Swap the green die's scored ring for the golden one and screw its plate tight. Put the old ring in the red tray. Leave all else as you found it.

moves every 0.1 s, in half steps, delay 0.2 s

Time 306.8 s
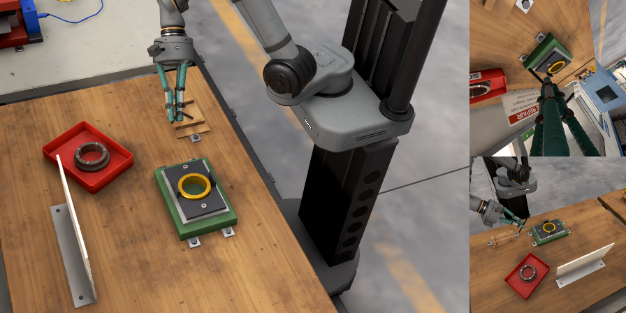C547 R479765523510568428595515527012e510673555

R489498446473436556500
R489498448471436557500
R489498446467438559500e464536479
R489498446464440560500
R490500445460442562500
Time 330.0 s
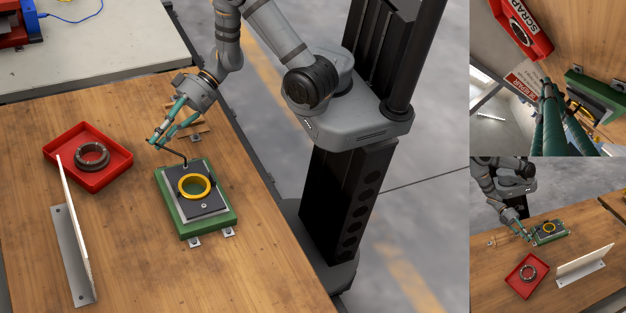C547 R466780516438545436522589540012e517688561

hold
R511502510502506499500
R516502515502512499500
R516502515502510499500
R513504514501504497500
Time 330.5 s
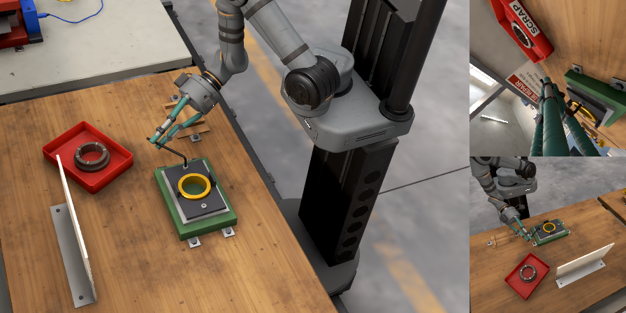C547 R467780516435544438523589539012e518688561

hold
hold
R514504511501504497500e516496501
R516504515501506497500e523496498
Re516496501
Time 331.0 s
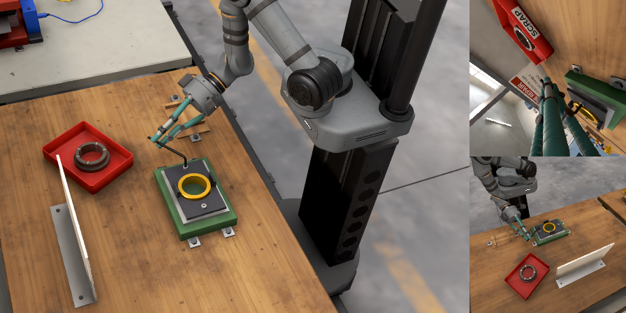C547 R467780517432544441525589538012e519688560

R514504511
hold
hold
R514502511504506498500
R517502512504512498500
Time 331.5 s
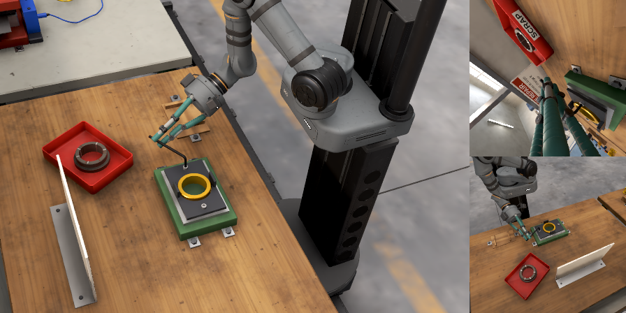C547 R468780518430544443526589537012e521688559

R517502512e517496494
hold
R513502509501500497500
hold
hold
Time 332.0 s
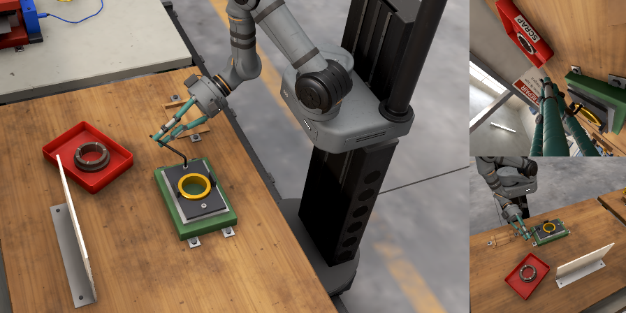C547 R468780518427544448527589537012e523688557

R515504513501504497500
R517504514501506497500
R517504514501506497500e515500500
hold
hold
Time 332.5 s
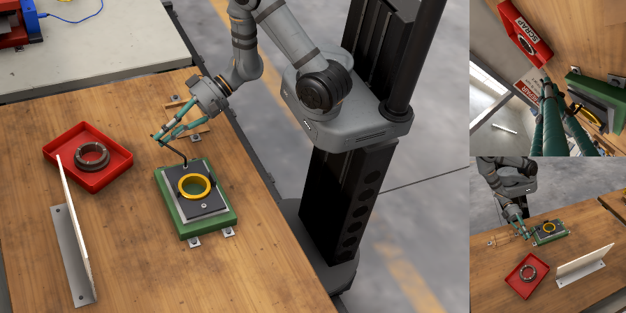C547 R469780519426544450528589536012e524688557

hold
R516504510501504497500
R517504512501508497500e515498495
R517504512501508497500
hold
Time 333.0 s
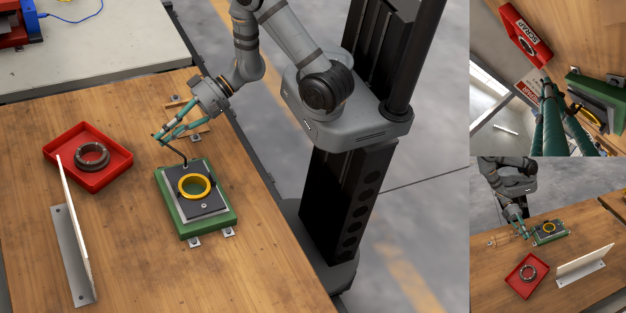C547 R469780519424544452529589535012e526688556

hold
hold
R516504510501504497500
R519504513501506497500
hold
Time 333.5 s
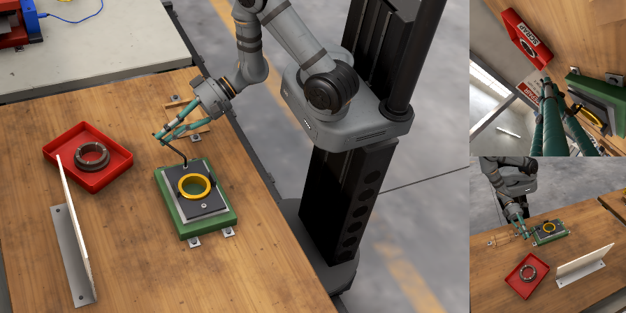C547 R470780520423544454530589534012e526688555

R516504510500502496500
hold
hold
R505502502502496499500
R498500496504490498500
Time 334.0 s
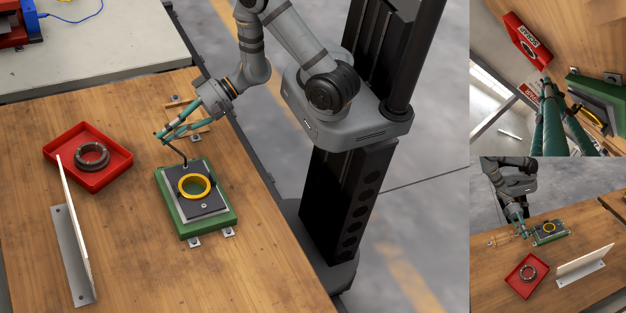C547 R470780520422544456531589533012e527688555

R491500491502484499500
R487498486500482500500
R489498490
R496498495501498502500
hold
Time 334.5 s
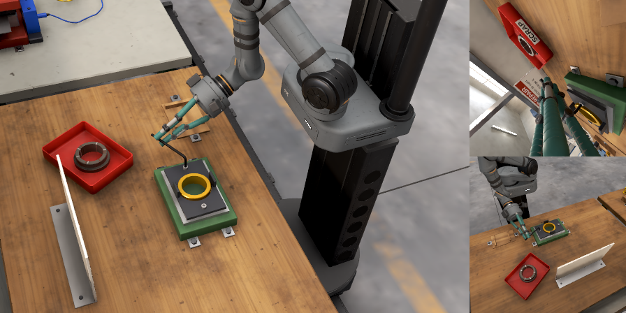C547 R469779519427545449529588537012e525687555

hold
R497502499500500500510
R497500499500500500505
hold
R500500500
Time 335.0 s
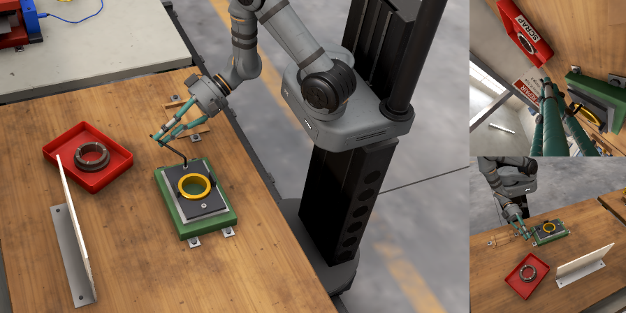C547 R468779518427545448527588538015e525687555

hold
R497502499497496499500
R497502497496490495500
R494502496496486495500
R494504496498486495500
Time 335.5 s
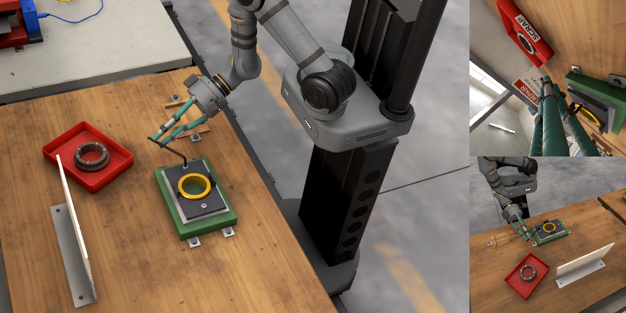C547 R468779518428545447527589537017e524688555

hold
hold
hold
R500500500500500500483
R500500500
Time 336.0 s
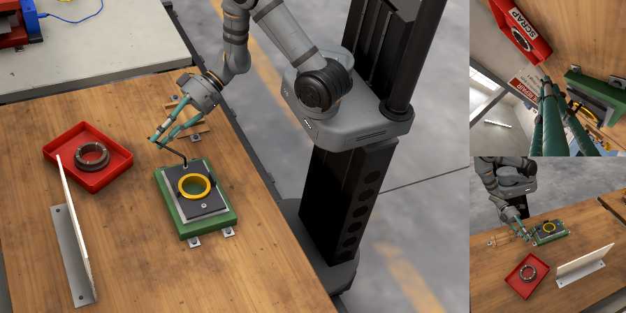C547 R467780517434546440527588538017e522688557

hold
hold
hold
hold
hold
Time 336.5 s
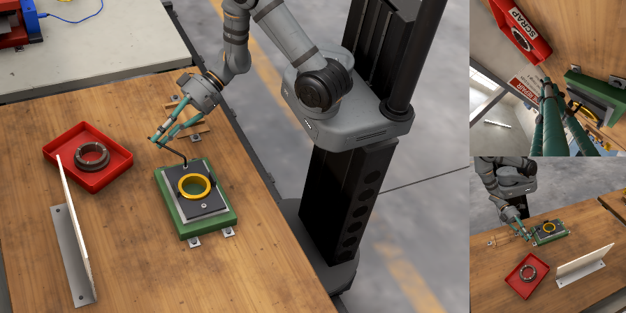C547 R467780517434546440527588538012e522688557

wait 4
R503500503501508502500
R508500507502516505500
R512500512502518504500
R514502511501514502500
R514502511502512499500
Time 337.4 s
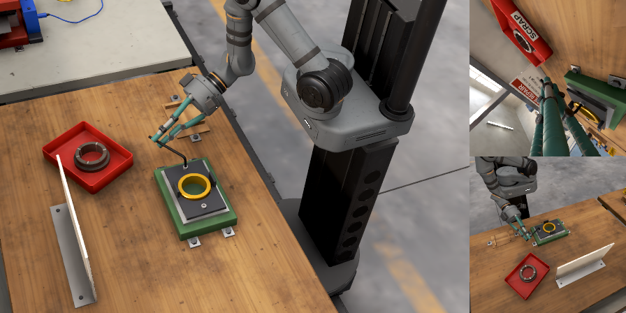C547 R468780518430545445528589537012e524688556

R516502510502510499500
hold
R511502506
hold
hold
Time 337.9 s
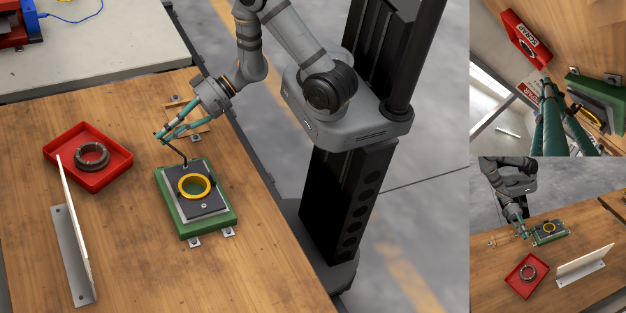C547 R470780520424544453531589534012e526688556

R514504507501506497500
R518504511501512497500
Re517498494
hold
hold
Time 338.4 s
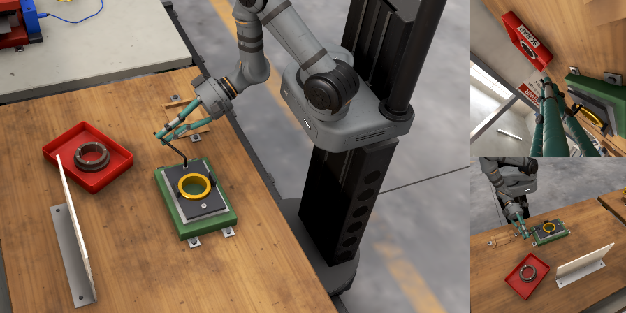C547 R470780520421544457532589533012e527688555

hold
R506504504501498497500
R499504498501494497500
R490504493501488497500
R486504489501486497500
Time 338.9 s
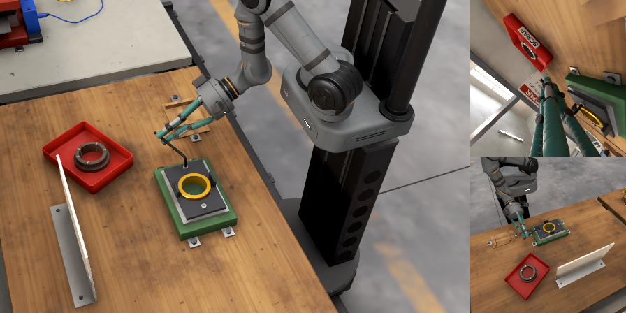C547 R471780521421544457532589533012e528688554

R487500491499490498500
R494494496499498498500
R498488501500502500500
R500486500502502504500
hold
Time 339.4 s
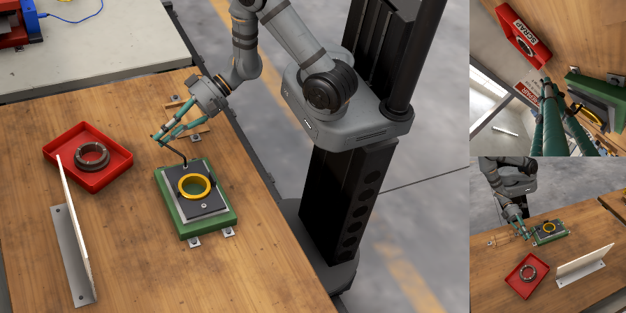C547 R469780519427546450531588535012e526687554

hold
R500500500
hold
hold
R499498498
R498494495500498500500
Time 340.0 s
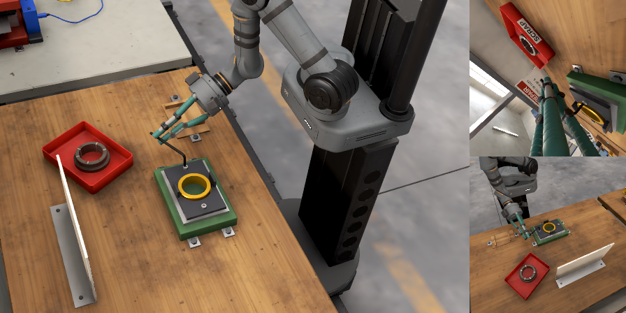C547 R468778519426545451530588536012e527686553

R496492482501482497500
R493490470505464496500
R491492465505452496500
R489494461504446498500
R491494460502446499500
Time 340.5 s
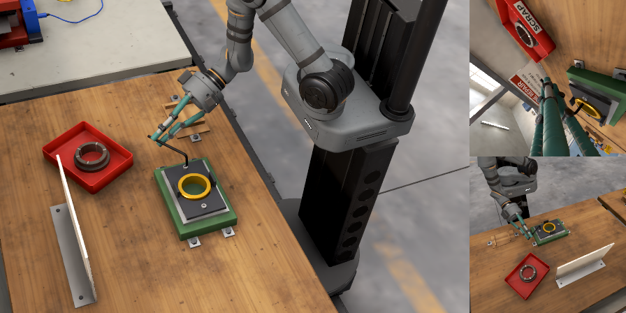C547 R467776513440549437523587544012e523683552

R492494458500446500500
R492494458498446501500
R492494458496446502500
R493494461495448502500
R495494465493454503500
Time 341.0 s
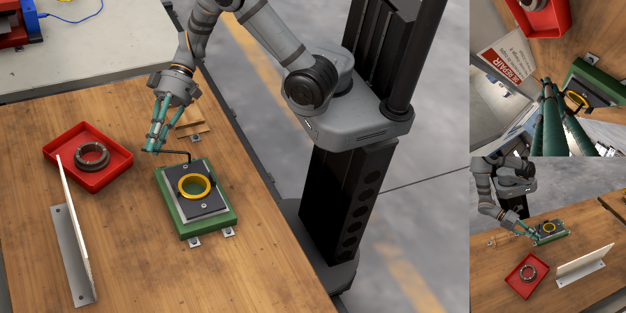C547 R465774502478549416499586551012e508687551

R497496473493466503500
R496496482495478502500
R499496492496490502500
hold
R502500499
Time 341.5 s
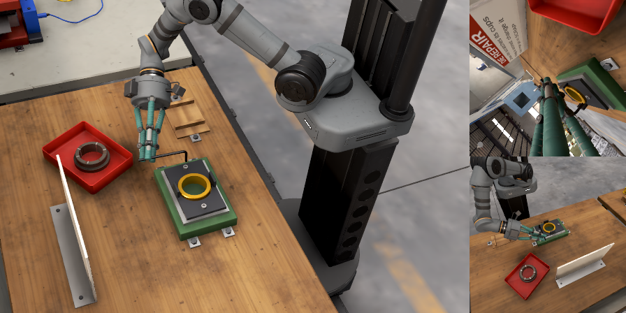C547 R463773496502545411484588544012e497694549

hold
hold
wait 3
R500506500
R498512501
R498516501
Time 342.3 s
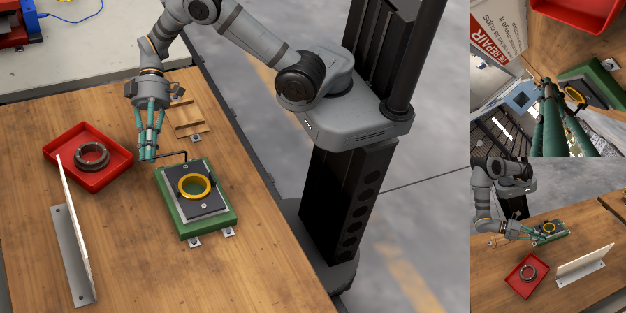C547 R464773496502545411484588544012e496694549

R498520501500498500500
R499520498
R499516498
R498510501
R499506503
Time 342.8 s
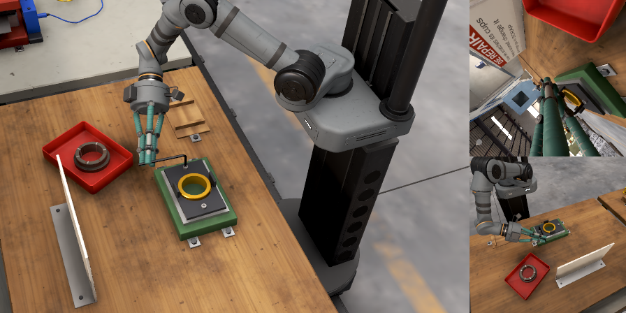C547 R463777496503544410483589543012e494698549

R500504500
R500502500
hold
hold
hold
R500502500
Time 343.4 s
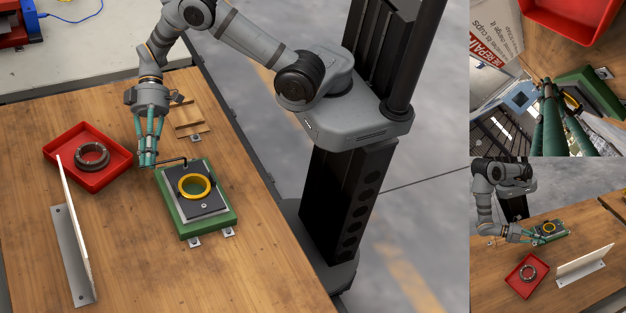C547 R463779496503545411483588544012e494699550

R502502495500492500500
R503502488500484500500
hold
R501500497500496500500
hold
hold
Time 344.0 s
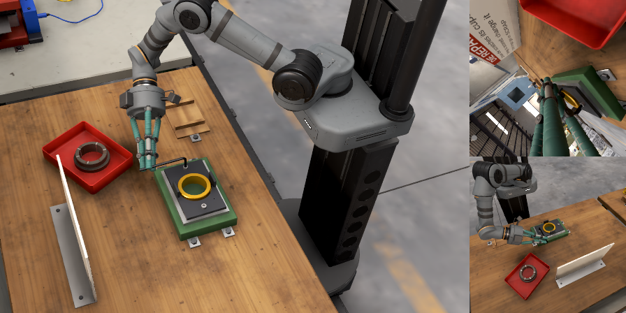C547 R464780494510545411481588542012e491700548

R500500500500500500510
R500500500500500500505
hold
hold
hold
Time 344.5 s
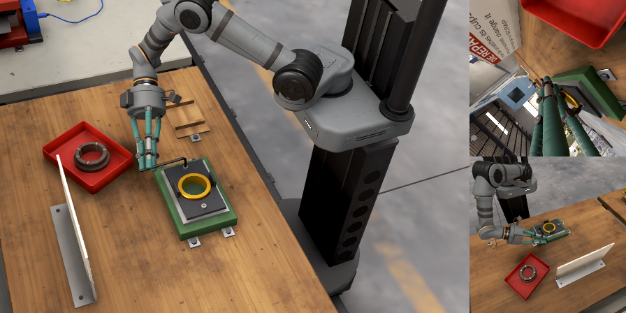C547 R464779494510545411480588542017e491700548

R501502497501494497500
R500502496502490495500
R500502496504486494500
R502502495502488495500
R501502497501492497500
hold
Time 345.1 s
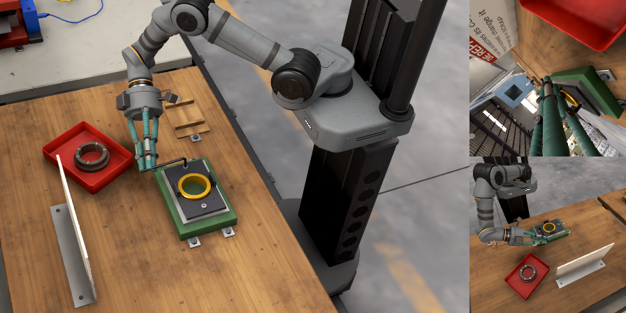C547 R464780493517546413480588542017e488702547

hold
R500500500500500500483
hold
hold
hold
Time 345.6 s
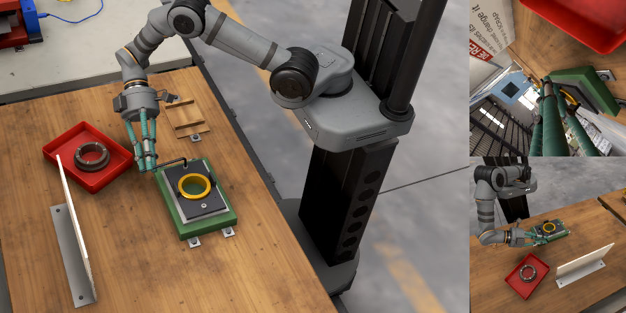C547 R464780493521546414480588542017e487703547

hold
hold
hold
hold
hold
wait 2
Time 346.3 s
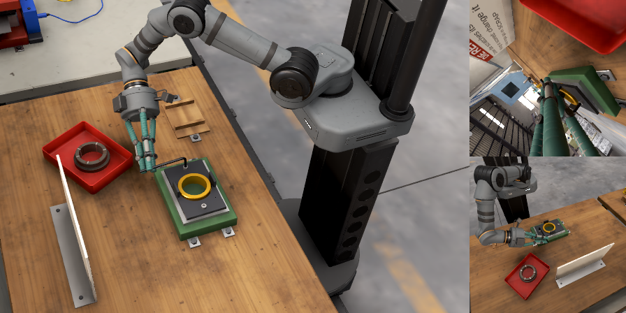C547 R464780493521546414480588542012e487703547

R500500500500500500510
R500500500500500500504
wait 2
R503500497500498500500
R505500491498492501500
R504500489499490503500
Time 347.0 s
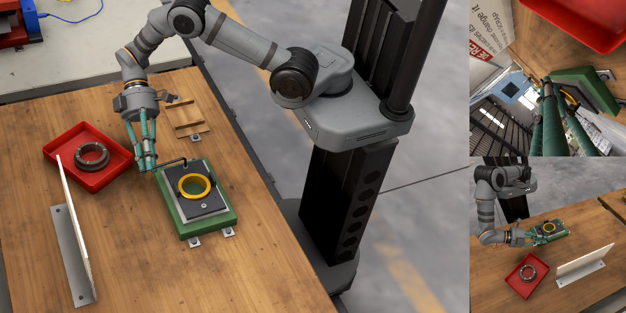C547 R464780493521546414480588542016e487703547

hold
R501500497500498500500
hold
R500500500500500500484
hold
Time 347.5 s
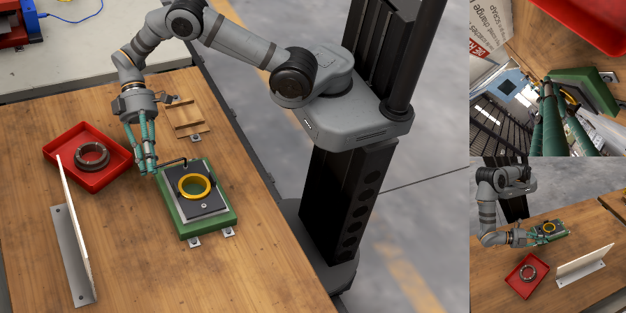C547 R465780491525546415477588541016e486703545

hold
hold
hold
hold
hold
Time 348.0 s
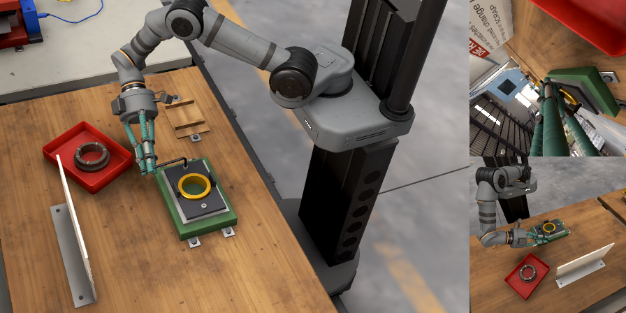C547 R465780491525546415477588541012e486703545

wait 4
R496502511501510497500
R493504523501518497500
R492504530502524499500
R494504529502522499500
R498504521
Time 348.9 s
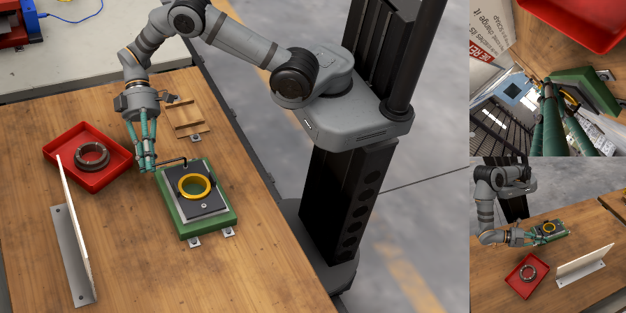C547 R463780495515545412484589543011e489702549

R499504516
hold
R499504516503502501500
hold
hold
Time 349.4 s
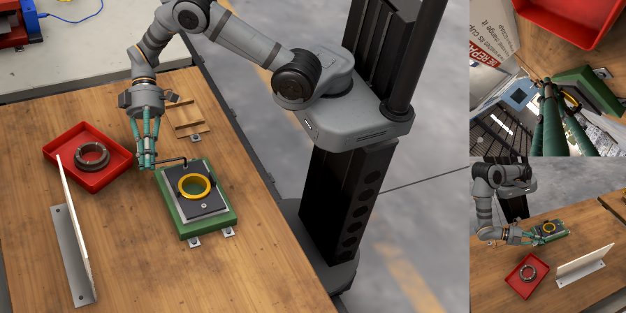C547 R463780495510545411486589544011e490701549

R498504521501504502500
R497504523501508502500
R497504523503508501500
hold
hold
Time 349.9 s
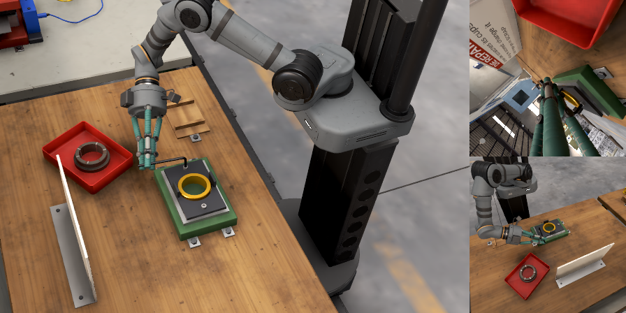C547 R463780496507545411487589544011e491700550

R501504502502488499500
R505504487504478498500
R502502486503482497500
R500498491503494497500
R501488497500500500500
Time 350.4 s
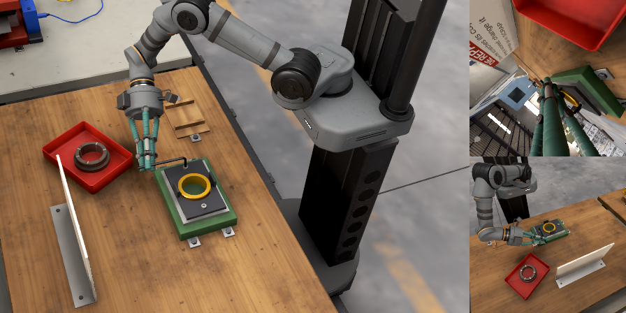C547 R463781494515546413484588544011e489701548

R502486499497500503500
R502492499
hold
hold
hold
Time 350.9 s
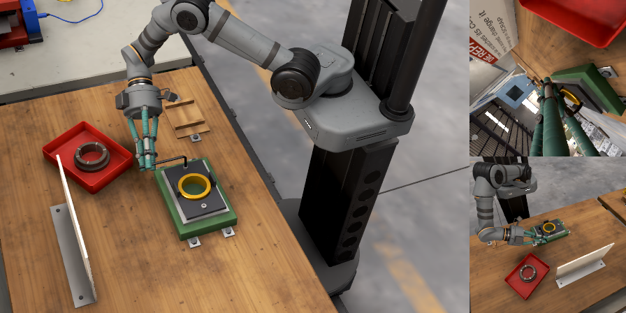C547 R464779493516546412483589543011e489700547

R500490500
R501482497
R507474486
R515470471500496500500
R531478448503476503500
R546490431506452504500
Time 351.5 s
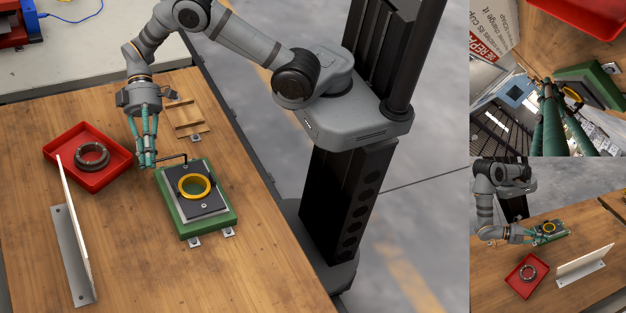C547 R464775492516546412483589543011e490698546

R549498419505446502500
R550500416503450501500e486524416
R554500416500452500500
R554498416497454499500
R550500418497454499500
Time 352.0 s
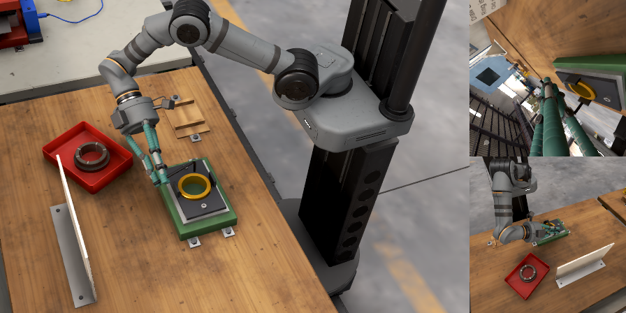C547 R475772474545550426466586537011e488698529

R547502419495454498500
R546504427494458496500
R538506439494464496500
R524508461495480498500
R511508480497494499500
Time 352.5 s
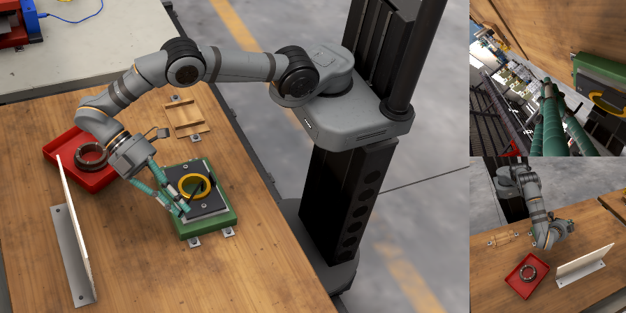C547 R490772451575547453455588516011e484714504

hold
hold
R500500500
hold
hold
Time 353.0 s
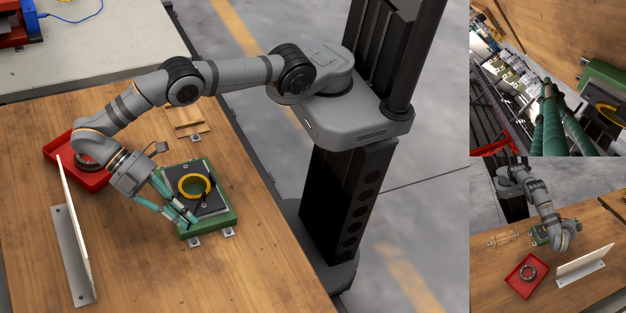C547 R493774447578546457455588511011e484717502

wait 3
R500508500
R500516500502498499500
R500522500
R500524500502498499500
R500520500
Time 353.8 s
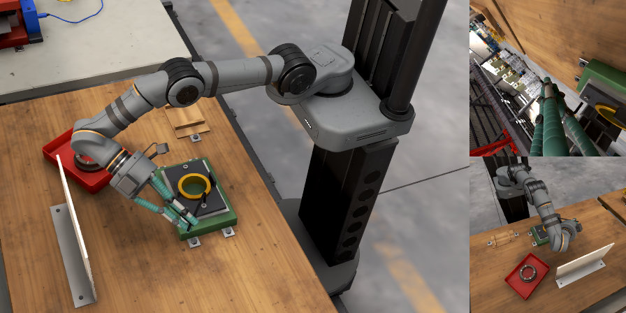C547 R493775447578546458455588512011e483718501

R500512500
R500506500
hold
hold
hold
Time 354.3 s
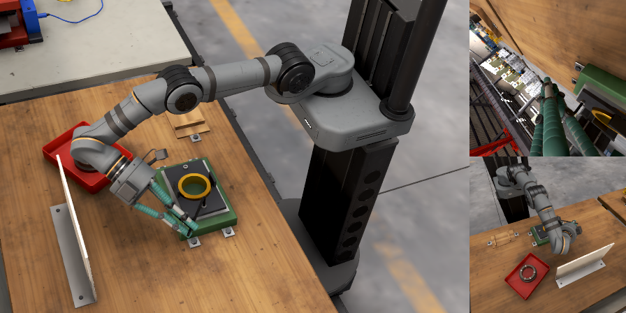C547 R493779447579546459455589512011e483722501

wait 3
R498500501498498501500
R497500499500496500500
R498500496
hold
R500500500498502501500
R501500502499504503500
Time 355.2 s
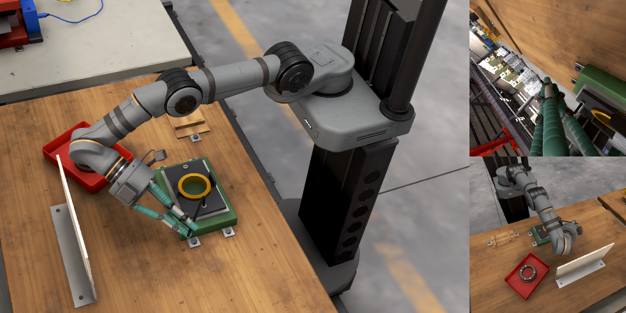C547 R493779447580546461455589512011e482724501

R497500503500506500500
R492500506500508500500
R485502507500516500500
R482504508501520502500
R482502508501522502500
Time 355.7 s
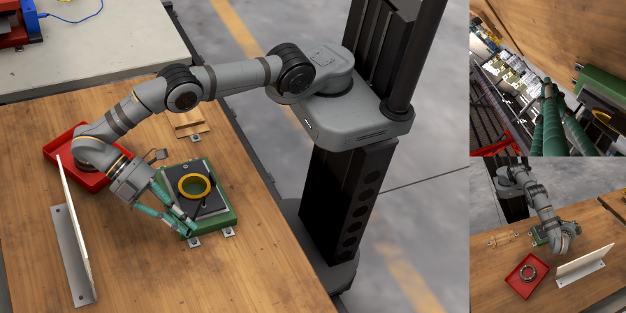C547 R492779447578546457456589514011e483721502

R484502509501520502500e509482516
R490502507500512500500e508488512
Re502496504
hold
hold
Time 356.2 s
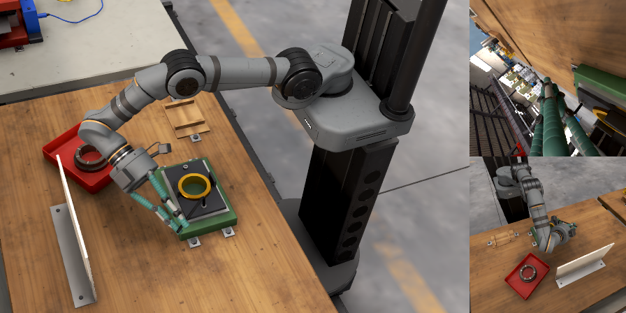C547 R488779449569546443459589522011e484715507

R492504506499510503500
R485506511499520503500
R487506510499516503500
hold
R501504502501498502500
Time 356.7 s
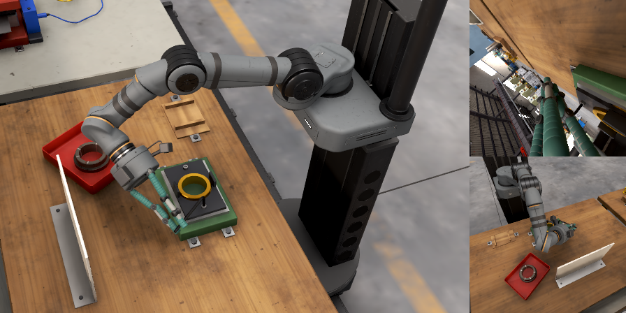C547 R486780450563545437462589526011e486712509

hold
hold
R495502504498504501500
R491502509500510500500
R487502510501512502500
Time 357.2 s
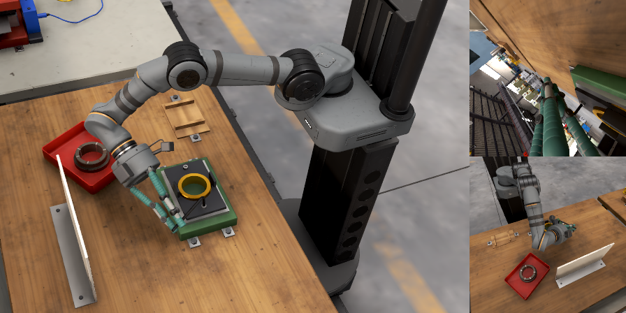C547 R486780450562546437462588527012e486712509

R492502510501512502500
R494502507499508503500
hold
hold
R496502506501504502500
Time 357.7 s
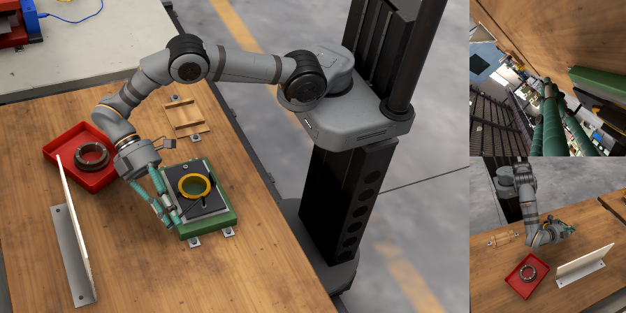C547 R483780452555546430465589531012e487709513

R493502510500510500500
R492502510498514501500
R492502510499514503500
R495502509501508502500
hold
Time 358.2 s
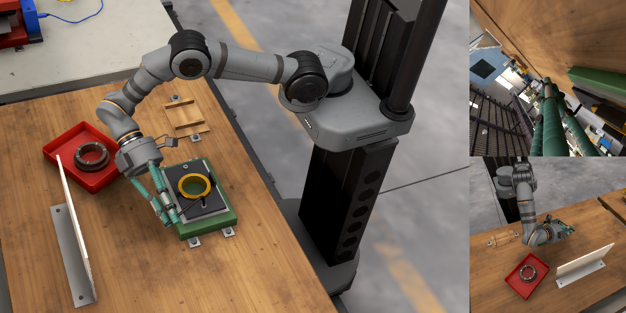C547 R482780454550545426468589533012e488708515

hold
R498502505499504503500
R493500510499512503500
R492500512499516503500
R492500512501514502500
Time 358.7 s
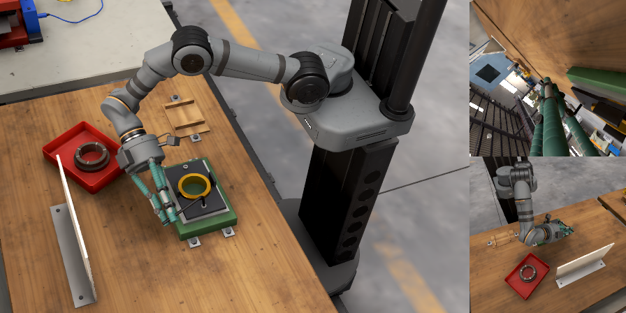C547 R481781455545546423470589535012e489706517

hold
R497500503
R497500503500500500500
hold
hold
